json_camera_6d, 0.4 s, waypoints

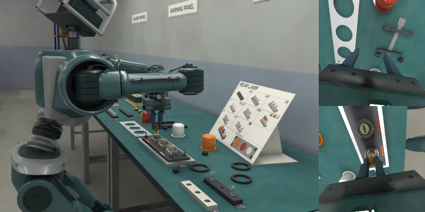R -11 86 1328, -1 98 19, -93 6 -35, 17. L -16 31 1600, -2 98 19, 93 -6 37, 70. Base. Camera 419, 2 -98 -19
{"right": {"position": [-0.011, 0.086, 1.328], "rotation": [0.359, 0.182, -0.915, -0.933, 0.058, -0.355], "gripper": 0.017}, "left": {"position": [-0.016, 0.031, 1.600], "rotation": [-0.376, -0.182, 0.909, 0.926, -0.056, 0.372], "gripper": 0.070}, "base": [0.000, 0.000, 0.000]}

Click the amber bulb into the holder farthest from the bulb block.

{"right": {"position": [-0.012, 0.098, 1.331], "rotation": [0.360, 0.182, -0.915, -0.933, 0.058, -0.355], "gripper": 0.010}, "left": {"position": [-0.016, 0.031, 1.600], "rotation": [-0.376, -0.182, 0.908, 0.926, -0.056, 0.373], "gripper": 0.070}, "base": [0.000, 0.000, 0.000]}
